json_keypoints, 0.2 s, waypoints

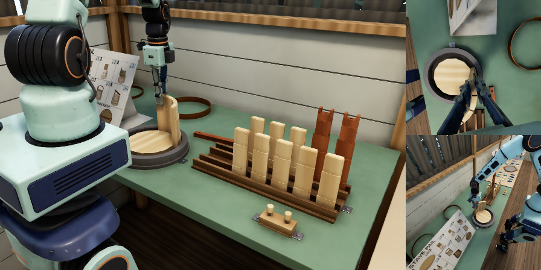R 484 181 154, 0 0 -100, 97 23 0, 14. Base. Camera -274 -572 545, 71 54 -45, 60 -80 -1
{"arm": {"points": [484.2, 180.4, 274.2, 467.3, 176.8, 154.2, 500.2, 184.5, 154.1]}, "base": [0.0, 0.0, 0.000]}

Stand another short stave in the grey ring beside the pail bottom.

{"arm": {"points": [483.6, 182.1, 272.1, 453.4, 174.3, 152.1, 513.7, 188.5, 152.0]}, "base": [0.0, 0.1, 0.000]}
